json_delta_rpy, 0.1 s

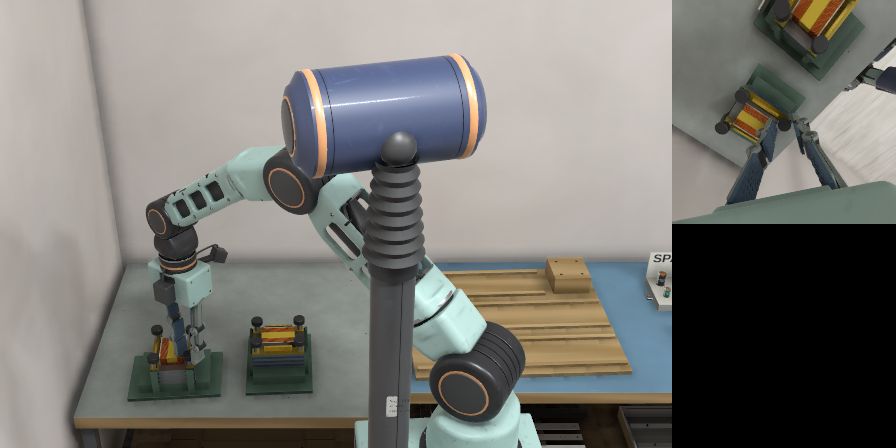R 386 444 100, 0 0 -100, -61 -79 0, 29. Base. Camera -963 244 1170, 85 -4 -52, -6 -100 -1

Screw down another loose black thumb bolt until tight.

{"arm": {"position": {"x": 0.7, "y": -0.4, "z": 0.4}, "rotation": {"roll": 0.5, "pitch": -0.2, "yaw": 11.7}}}
